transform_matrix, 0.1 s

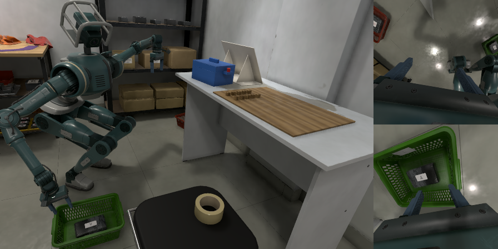R 125 -504 209, 19 13 -97, -80 -55 -23, 64. L 336 348 760, 1 0 -100, -26 -97 0, 110. Base. Camera 837 -1224 1119, -14 89 -43, 98 19 7
right matrix: 0.568 -0.801 0.187 0.125 -0.823 -0.552 0.134 -0.504 -0.004 -0.230 -0.973 0.209; gripper: 0.064
left matrix: 0.967 -0.256 0.012 0.336 -0.256 -0.967 -0.004 0.348 0.013 0.001 -1.000 0.760; gripper: 0.110
base: 0.000 0.000 0.000

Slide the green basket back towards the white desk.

right matrix: 0.569 -0.801 0.185 0.089 -0.822 -0.554 0.130 -0.531 -0.002 -0.226 -0.974 0.193
left matrix: 0.967 -0.256 0.012 0.336 -0.256 -0.967 -0.004 0.347 0.013 0.001 -1.000 0.760
